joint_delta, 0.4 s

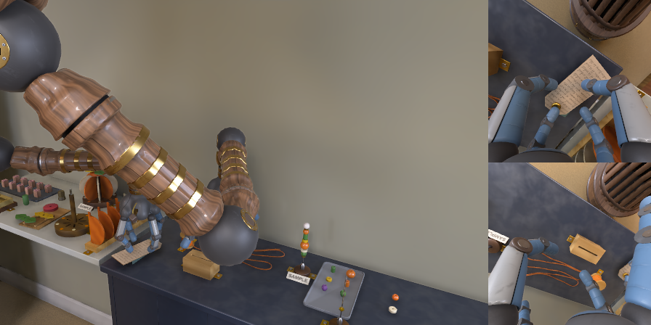R joints 55 43 -84 100 48 -104 -42, 615 -242 141, -9 2 -100, 18 98 0, 66, tips 0 -42 174, 146 0 157, 0 43 175, -146 0 158. L joints 38 38 -94 97 38 -93 51, 553 33 50, -1 0 -100, -99 15 1, 69, tips 0 44 179, 45 0 179, 0 -45 179, -45 0 179. Torso joints 521. Base. Camera -229 -818 746, 80 49 -35, 53 -85 3

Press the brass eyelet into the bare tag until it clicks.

R498500501498500501500523t500488505i500500500m500510504r500500500 L499494497484494514493501i500500500m500500500r500500500 B500500500
